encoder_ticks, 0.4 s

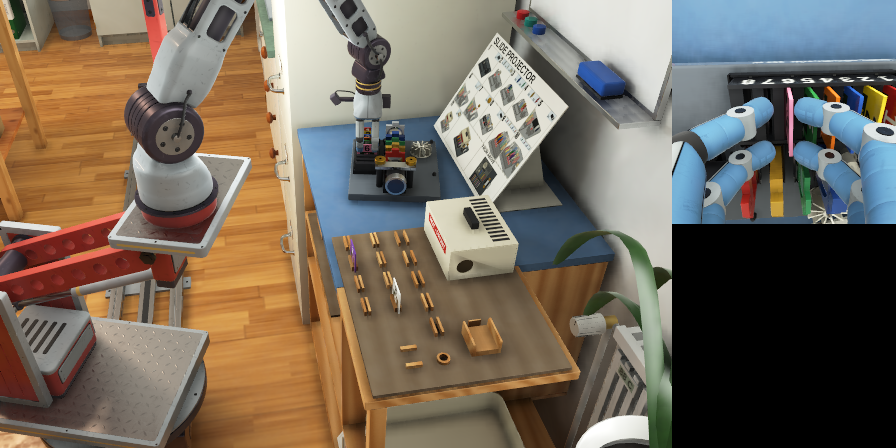R joints -42 31 117 4 30 -58, 644 337 83, 0 5 -100, -12 99 5, 14, tips 19 -15 147, 18 15 145, -18 15 145, -18 -15 147. Torso joints 412. Base. Camera 821 -1080 924, -14 78 -61, 99 17 -1
1571,2406,3375,2092,2392,1387,14,19,-15,147,18,15,145,-18,15,145,-18,-15,147,412,0,0,2048

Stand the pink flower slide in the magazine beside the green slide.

1573,2401,3377,2092,2394,1386,22,19,-14,147,18,22,148,-18,20,147,-18,-14,147,412,0,0,2048
